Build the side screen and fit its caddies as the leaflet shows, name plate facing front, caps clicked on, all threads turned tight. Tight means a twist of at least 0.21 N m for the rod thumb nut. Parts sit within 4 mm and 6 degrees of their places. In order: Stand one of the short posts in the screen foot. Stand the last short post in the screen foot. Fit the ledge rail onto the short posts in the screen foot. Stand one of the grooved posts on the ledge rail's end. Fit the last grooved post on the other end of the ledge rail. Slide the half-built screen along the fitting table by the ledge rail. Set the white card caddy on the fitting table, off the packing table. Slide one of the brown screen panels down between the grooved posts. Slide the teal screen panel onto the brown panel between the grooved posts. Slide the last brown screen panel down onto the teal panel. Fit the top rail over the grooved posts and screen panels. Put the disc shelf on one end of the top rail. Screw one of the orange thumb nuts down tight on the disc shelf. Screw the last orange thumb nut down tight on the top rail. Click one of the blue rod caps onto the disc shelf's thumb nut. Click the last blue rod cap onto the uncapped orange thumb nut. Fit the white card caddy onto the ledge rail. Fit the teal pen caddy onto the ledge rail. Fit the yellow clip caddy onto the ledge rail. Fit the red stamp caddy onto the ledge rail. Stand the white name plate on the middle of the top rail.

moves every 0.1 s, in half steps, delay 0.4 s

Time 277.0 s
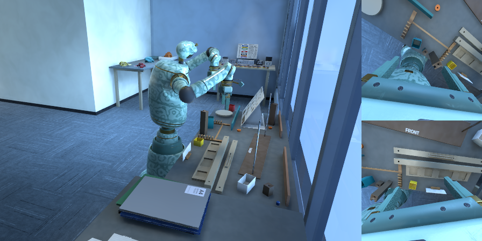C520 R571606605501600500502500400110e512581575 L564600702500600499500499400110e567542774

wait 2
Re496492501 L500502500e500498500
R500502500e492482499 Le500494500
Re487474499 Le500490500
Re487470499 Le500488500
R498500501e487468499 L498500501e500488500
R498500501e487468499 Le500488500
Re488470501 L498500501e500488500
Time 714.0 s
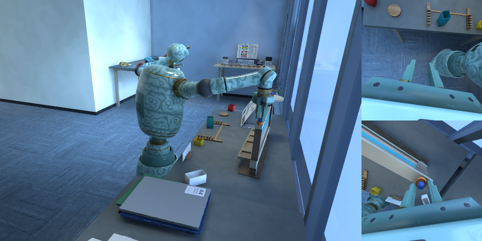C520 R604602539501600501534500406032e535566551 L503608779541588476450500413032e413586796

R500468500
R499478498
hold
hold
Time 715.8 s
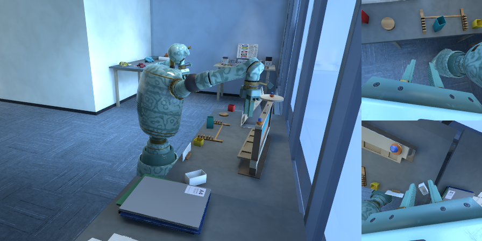C520 R579590519501600501517500401032e516559546 L523608774536588469435500424032e438586807

B505509436
B504508446
B503506457
B502504470
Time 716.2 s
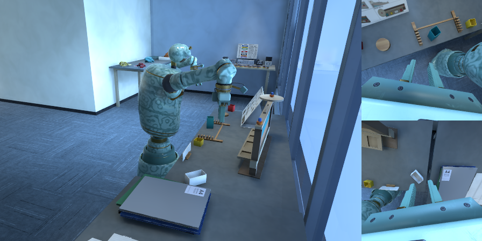C520 R540591500501600500492500400032e482559542 L549608761528588461418500443032e478585814

B501502484
hold
hold
R498500501500500500512 B500500500
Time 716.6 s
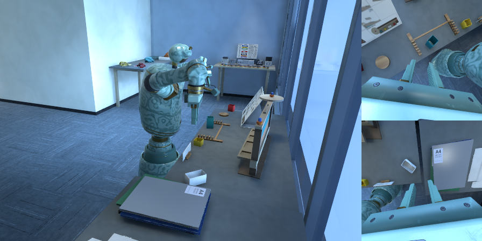C520 R514590494501600500477500403032e466559544 L562608750521588457411500455032e497585814

R501508504499504498500
R503518508499508498512
R506536515498514497500
R509554523495520494512
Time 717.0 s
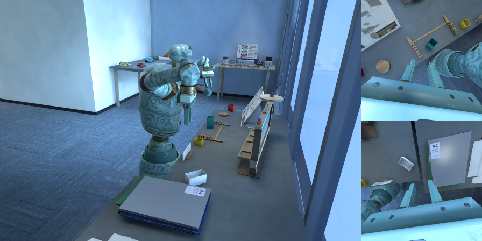C520 R511591494501600500475500403032e464559544 L563608749521588457410500457032e499586814

R512572531492526493500
R516584535492532493512
R518590539493534490500
R517590540493534490511e464514512
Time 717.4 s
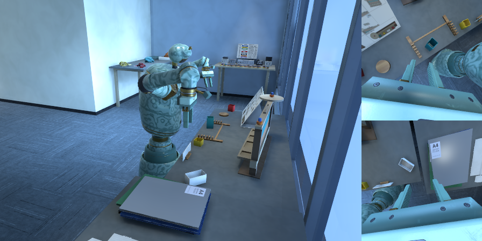C520 R512596496503600498468500405067e459563544 L564608749521588457410500457032e499586814

R516590538493534490500
R516592538493534490512
R517592540492534489500
R517590540492534489508e497508500
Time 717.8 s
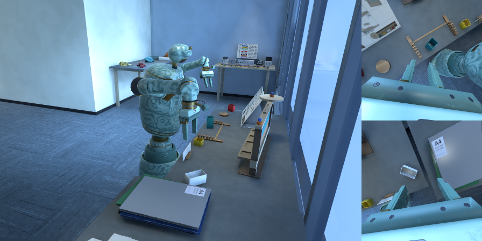C520 R516615503507599491447497416090e450565547 L563608749521588457410500457032e499585814

R514590539493534490500e504512495
R514588537493532490500e515514489
R514576532494528492500
R511562529495524494500
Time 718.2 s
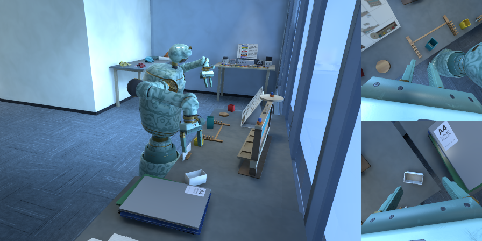C520 R520635512511598483427497432110e448567547 L563608749521588457410500457032e499585814

R507544520496516495500
R504526512496510495500
R500512507
hold
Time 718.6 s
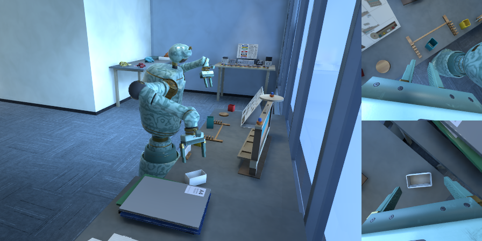C520 R523652519512596476413499451110e452569545 L563608749521588457410500457032e499585814

hold
hold
R500510497
R502522496
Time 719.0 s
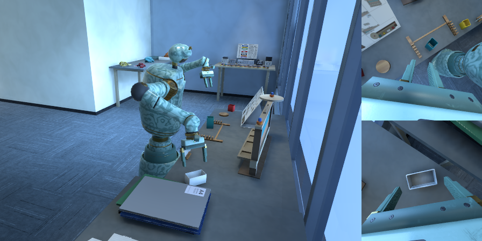C520 R523657521513596474410500457110e453570544 L563608749521588457410500457032e499585814

R504540495
R505554494
R505556494502500499500
R504552495
R501544494
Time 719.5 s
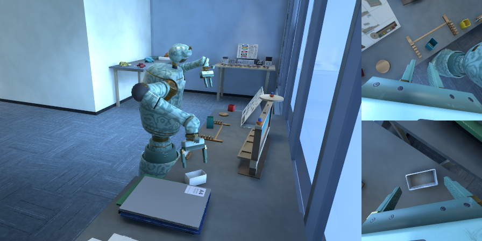C520 R524661521513596474410500456110e456572543 L563608749521588457410500457032e499585814

R501538494
R502528496
R500518497
hold
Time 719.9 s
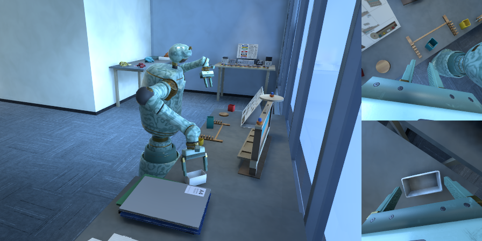C520 R525672519513596475410501457110e461576541 L563608749521588457410500457032e499585814

hold
hold
R500500500500500500460
R500500500500500500460
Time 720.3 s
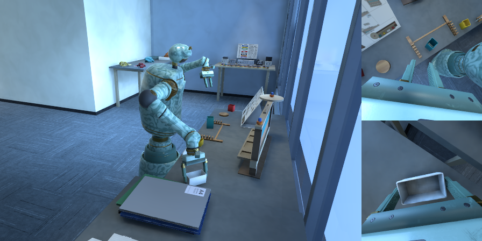C520 R525678519513596475410501457110e463578540 L563608749521588457410500457032e499585814

R500500500500500500460
R500500500500500500490
R500500500500500500490
R500500500500500500490
hold
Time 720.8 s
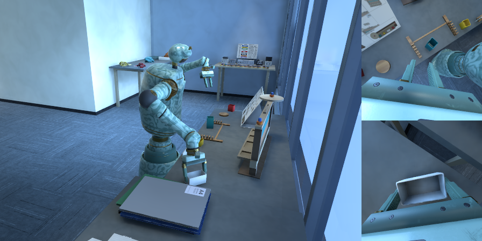C520 R525678519513596474410501457100e463578540 L563608749521588457410500457032e499585814

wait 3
R498492501
R500482500
R501468502e482492506
R504458505e480490507
R515448514500498500500e482492506
R531444525500494500500e497494502
R550450541500490500500e508504497
R563458553500486500500
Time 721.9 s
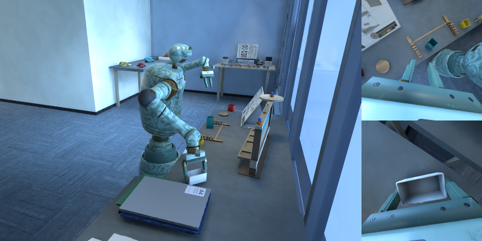C520 R525674519513596474410501457100e462577540 L563608749521588457410500457032e499586814

R575462562500484500500
R578468567500482500500
R582472569500482500500
R584476570500482500500
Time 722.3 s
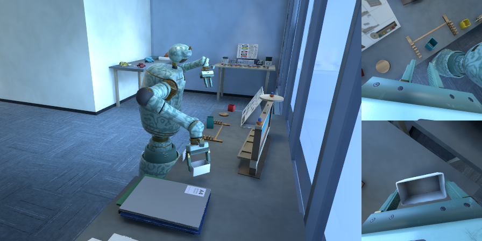C520 R533662526515596475412501452100e462577540 L563608749521588457410500457032e499586814

R584484570500482500500
R584490570499482498500
R584496570500482497500
R585498572502482499500
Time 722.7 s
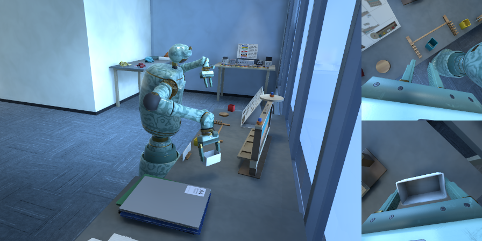C520 R550656540517596477419500441100e474584538 L563608749521588457410500457032e499586814

R585498572500482500500
R583500573500482500500e595530525
R583500573499482498500
R585498572499480498500
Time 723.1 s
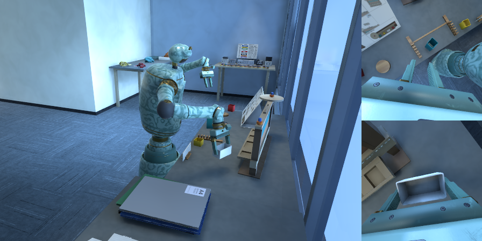C520 R565654553520596479427500432100e488592538 L563608749521588457410500457032e499586814

R583500573500480500500
R582500571502482499500
R582500571500482497500
R581498570500482497500
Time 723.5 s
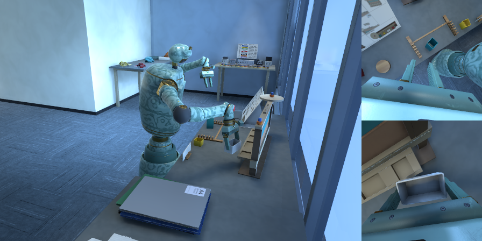C520 R583654568522596482436500423100e508599543 L563608749521588457410500457032e499586814

R572498561499484498500
R558500549499486498500
R539500533500490497500
R525498521
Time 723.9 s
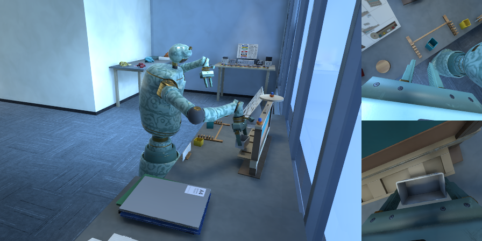C520 R601654583524596485448500415100e526603553 L564608749521588457410500457032e499586814

R511500509502498499500
hold
R497500500
hold
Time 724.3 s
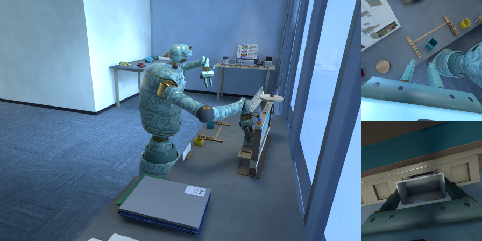C520 R614654595526596487457500410100e538605565 L564608749521588457410500457032e499586814

hold
hold
R500504500499500506500
R499510498500500510500
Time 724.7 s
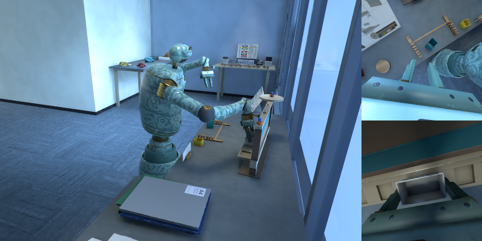C520 R615654596527596488457500410100e538605565 L564608749521588457410500457032e499586814

R499514498499498513500
R499514498498498511500
R498512501498500507500
R498508501
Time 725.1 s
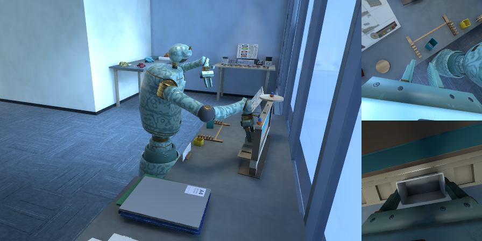C520 R615655596523596488458499409100e540605567 L563608749521588457410500457032e499586814

R500506500
R500506500
R504504502
R507500502
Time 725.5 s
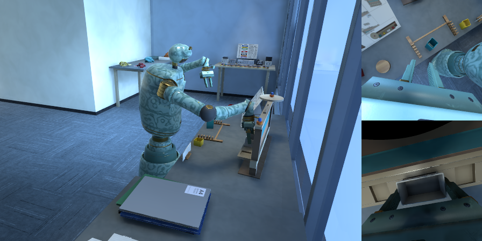C520 R615658595518598487458495409100e541605569 L564608749521588457410500457032e499586814

R504500502502500496500
R503502500501502492500
R500504497501502487500
R500506497501502487500
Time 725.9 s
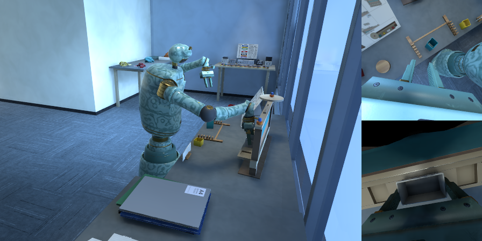C520 R616659596518598487458495409100e542606569 L563608749521588457410500457032e499586814

R500506497500502490500
R500508497498502494500
R500510497
R499512496499502498500
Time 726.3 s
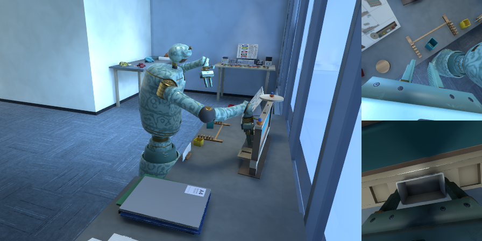C520 R616660596524596488458500409100e539608567 L563608749521588457410500457032e499586814

hold
R500502497
hold
hold
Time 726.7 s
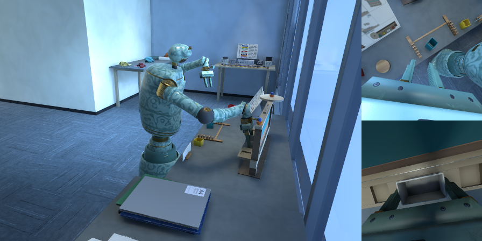C520 R615661596527596488458500409100e538609566 L563608749521588457410500457032e499586814

R500502497500500500511
hold
hold
R498498501
hold
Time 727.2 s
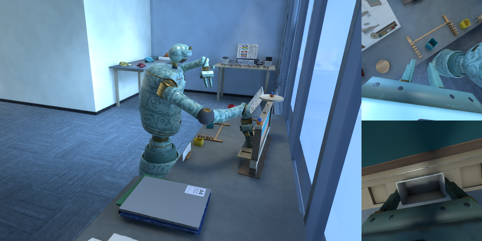C520 R616662596527596488458500409104e538609566 L563608749521588457410500457032e499586814

hold
hold
R498492501 L500506493497502500510
R494480502 L499516486497506500521
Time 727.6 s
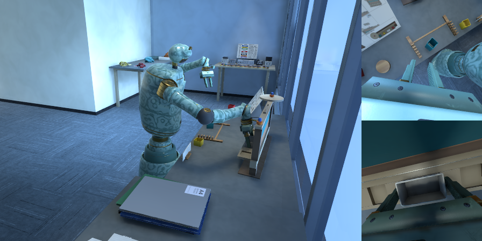C520 R616662596527596488458500409110e538609566 L563608749521588457410500457032e499586814

R491464504 L498532474494512499500
R486452505 L499546461489516498510
R480438507500498500500 L499562448486520498500
R472432506500496500500 L501572440485524496510
R465434503500490497500 L499578434482528496500
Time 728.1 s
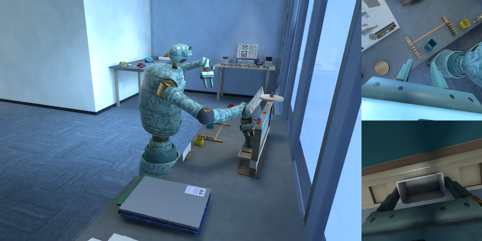C520 R615659596527596488458500409110e538607565 L564610747520587455408500460053e499586814

R457442499500482497500 L499578434482528496507
R446452495500474497500 L499578434482528496500
R439458490502468496500 L498576437482526496500
R436462490502464496500 L497566445485522496500
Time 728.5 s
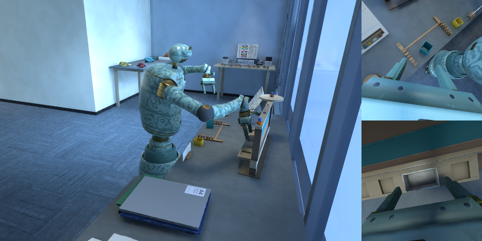C520 R611648597528595488459501409110e537603562 L564622737514583446404498472073e502586814

R435464488502462496500 L498554457488518497500
R433464490502462496500 L498538470490512497500
R433466490501462494500 L499524481494508499500
R433466490501462494500 L499510491497504500500
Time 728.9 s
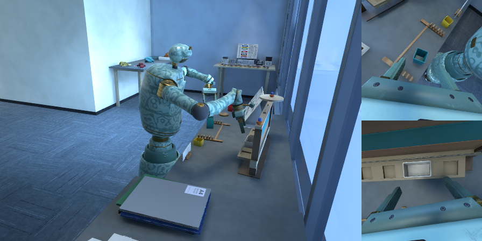C520 R600638596532594494476502403110e528598554 L565639723504575434400499493080e514587812

R432464488502462496500
R432464488502462496500 L500500500
R431466491502464496500
R431466491502464496500
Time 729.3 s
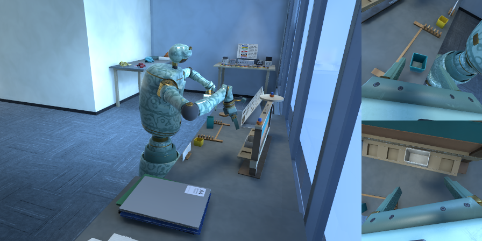C520 R585629594537593505507503400110e510594543 L565648716497570429400500504080e523589810

R432464488502462496500
R432464488502462493500
R430464489502462493500
R430464489502462496500
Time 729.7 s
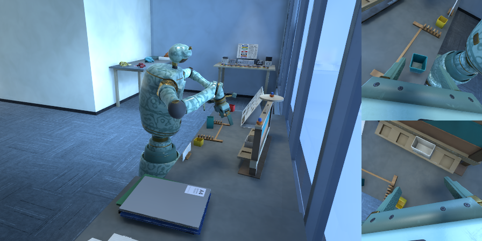C520 R572623592538591515530503405110e497590539 L565648716497570428400500504080e523589810

R433464490502464496500
R441470491502468496500
R451476491502472496500
R465482493500480497500
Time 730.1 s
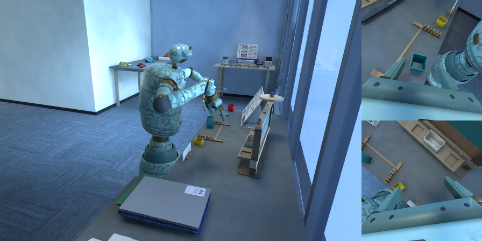C520 R556615589536589527557502418110e474581538 L565648716497570428400500504080e523589810

R478488497502488499500
R489494498500494500500
hold
hold
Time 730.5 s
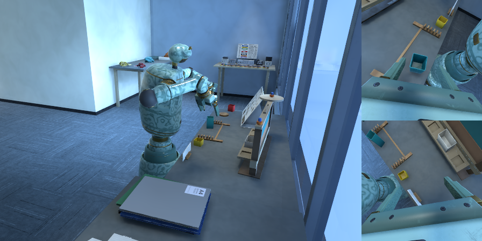C520 R545610587532588535573500431110e463577540 L565648716497570428400500504080e523589810

hold
L499508496
L500520490499500498500
L503536483499502498500e529504489
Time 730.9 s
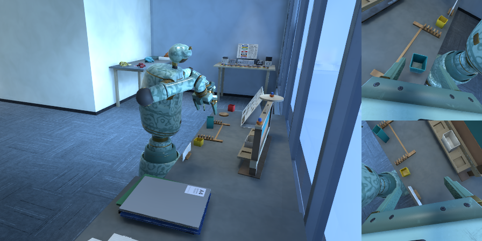C520 R542608587531588536576500436110e460576541 L565648716497570428400500504080e523589810

Re503510498 L503548478499502498500
L503550478499502498500
L500546480
L498540484
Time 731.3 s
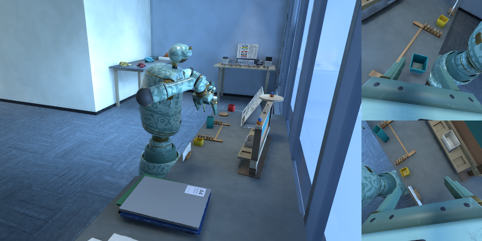C520 R542608587531588536576500435110e460576541 L565651714498569428400500504080e524589809

L498534487
L499524488
L500516493
hold
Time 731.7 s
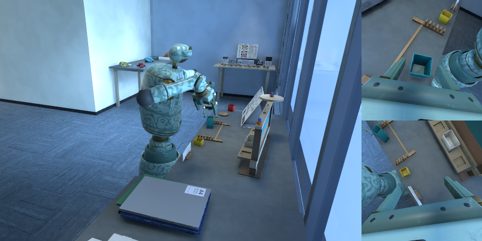C520 R542608587531588536576500435110e460577541 L566661710497569428400501505080e532592806

hold
hold
L500500500500500500460
L500500500500500500460
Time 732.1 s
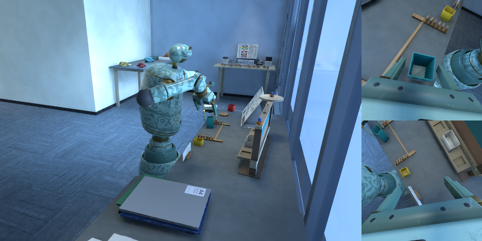C520 R542608587531588536576500435110e460577541 L566666708497569428400501505080e536595803

L497500500500500500460
L497498500500500500460
L500498500500500500490
L500498500500500500490
L500500500500500500490
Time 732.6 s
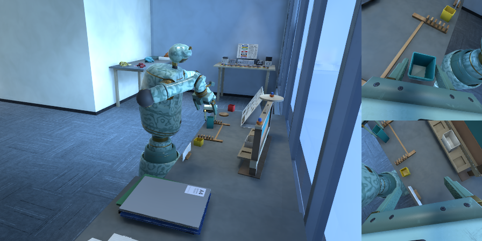C520 R542608587531588536576500435110e460577541 L566666708497569428400501505054e536595803

hold
hold
hold
hold
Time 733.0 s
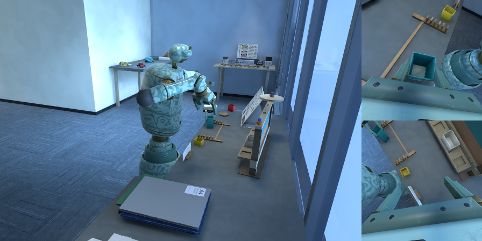C520 R542608587531588536576500435110e460577541 L565666708497569428400501505053e536595803

L500492500
L500482500
L502466499
L506454495502498499500
L519446486500492500500
L534444472499486498500e520476490
L553446457500476500500
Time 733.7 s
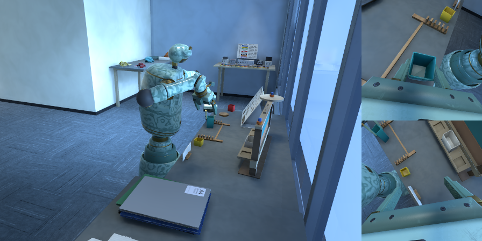C520 R542608587531588536576500435110e460577541 L566664708497569428400501505053e535594804

L569452445500470500500
L578460438500466500500
L586466435499462498500
L588474433499460498500
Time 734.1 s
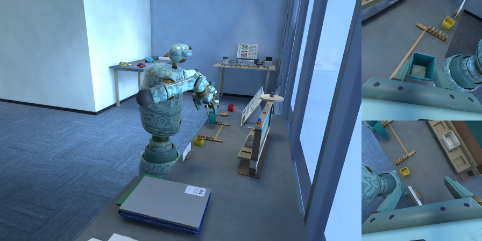C520 R542608587531588536576500435110e460577541 L571653704503569428400501497053e539589802

L586482432499460498500
L588490431500460497500
L589494432500460497500
L589498432500458500500
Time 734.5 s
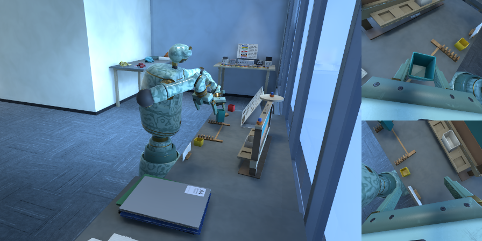C520 R542608587531588536576500435110e460577541 L585646692518569430403501476053e549586794

L588500433500458500500
L588500433499460498500e544512401
L586500435499460498500
L584498436500460497500
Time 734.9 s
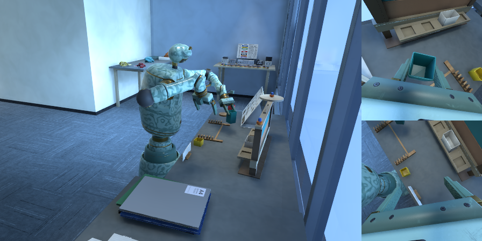C520 R542608587531588536576500435110e460577541 L604643678536570438413501450053e563588779

L581500438502460499500
L573500444500464500500
L560500454500470500500
L542500469499480498500
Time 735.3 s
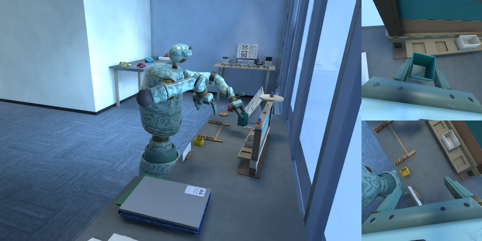C520 R542608587531588536576500435110e460577541 L623643664552570451431500427053e573591758

L526500481500488497500
L512502493502494499500
hold
hold
